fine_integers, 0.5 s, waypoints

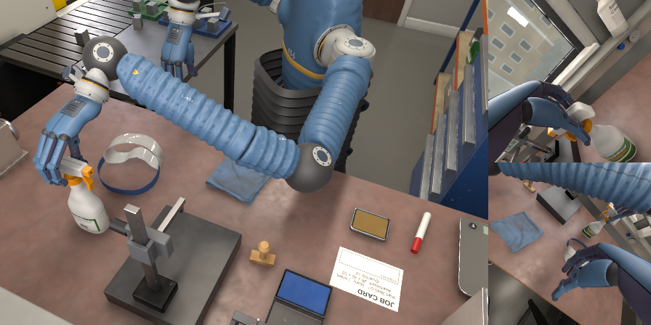R 585 268 202, -20 -18 -96, 70 66 -27, 39, tips 15 15 144, 23 68 142, 6 68 142, -10 69 138. L 902 495 199, 21 21 -95, -69 -66 -30, 62, tips 15 -3 143, 23 -80 142, 6 -80 142, -11 -81 138. Camera 782 1090 769, -28 -63 -73, -93 37 4
58457,26776,20184,-11983,-27573,3762,3851,1486,1473,14437,2282,6818,14224,605,6831,14181,-1049,6874,13771,90170,49469,19870,-26288,11139,-1689,6165,1490,-336,14322,2286,-7992,14195,594,-8011,14211,-1085,-8082,13758

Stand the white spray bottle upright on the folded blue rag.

58471,26792,20174,-11984,-27576,3766,3883,1478,1422,14471,2293,6880,14151,574,6786,14239,-1067,6904,13791,90212,49461,19832,-26289,11142,-1687,4971,1499,-1062,14402,2286,-7365,14197,593,-7311,14210,-1083,-7388,13761
